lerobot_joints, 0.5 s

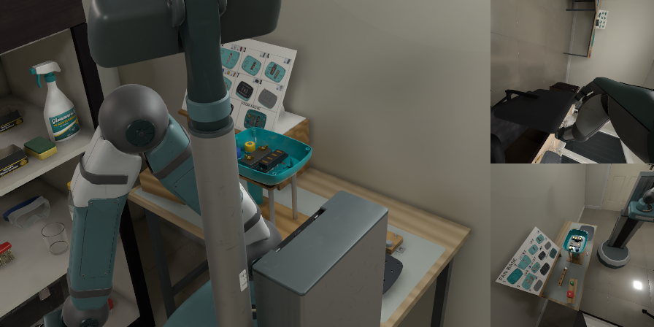R joints -62 21 142 -44 -65, 313 419 335, 75 25 -61, -31 95 1, 40, tips 15 9 124, 15 84 126, 7 43 74. Torso joints 716. Base. Camera -496 579 1194, 58 -61 -54, -75 -65 -7
{"j1.pos": -61.7, "j2.pos": 21.2, "j3.pos": 141.6, "j4.pos": -44.0, "j5.pos": -64.7, "grip.pos": 41, "thumb_x.pos": 14.7, "thumb_y.pos": 9.0, "thumb_z.pos": 124.3, "index_x.pos": 15.4, "index_y.pos": 84.0, "index_z.pos": 125.7, "middle_x.pos": 6.6, "middle_y.pos": 43.4, "middle_z.pos": 74.3, "t1.pos": 715.7, "forward.pos": 0.0, "left.pos": 0.0, "turn_left.pos": 0.0}

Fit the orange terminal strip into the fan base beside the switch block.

{"j1.pos": -59.3, "j2.pos": 17.5, "j3.pos": 141.3, "j4.pos": -39.7, "j5.pos": -64.8, "grip.pos": 41, "thumb_x.pos": 14.8, "thumb_y.pos": 8.8, "thumb_z.pos": 124.3, "index_x.pos": 15.5, "index_y.pos": 84.1, "index_z.pos": 125.7, "middle_x.pos": 6.6, "middle_y.pos": 43.5, "middle_z.pos": 74.0, "t1.pos": 715.7, "forward.pos": 0.1, "left.pos": 0.0, "turn_left.pos": 0.1}
